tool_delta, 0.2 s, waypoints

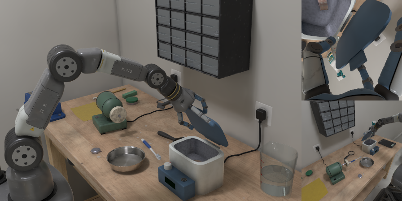R 140 538 1141, 66 72 23, 67 -70 25, 54, tips 0 -51 123, 97 0 108, 0 17 124, -98 0 107. Camera 795, -2 39 92, 100 5 0

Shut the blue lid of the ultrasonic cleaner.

R486424512504502497499i502500498m500500500r500500500
